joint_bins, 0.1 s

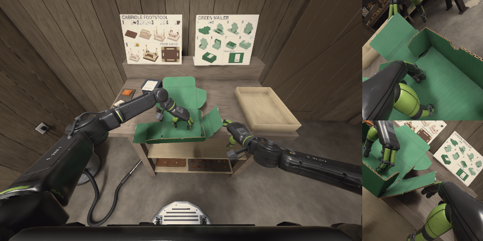R joints 44 72 -75 134 -1 -50 80, 434 -217 916, 39 9 -92, 90 20 40, 92, tips 15 -7 124, 24 100 125, 6 100 125, -10 40 66, -22 39 59. L joints 69 18 -77 67 99 -64 -57, 519 -6 877, 2 0 -100, 11 99 0, 56, tips 15 -11 125, 24 -83 125, 6 -82 125, -10 -40 66, -22 -39 59. Torso joints 442. Base. Head 0 49. Camera 99 -2 1409, 66 0 -75, 0 -100 0

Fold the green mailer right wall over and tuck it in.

128 128 127 127 127 128 128 246 128 128 128 128 128 128 128 128 128 128 128 128 128 128 128 128 128 128 128 128 128 128 109 128 128 128 128 129 128 128 128 128 128 128 128 128 128 128 128 128 128 128 128 128
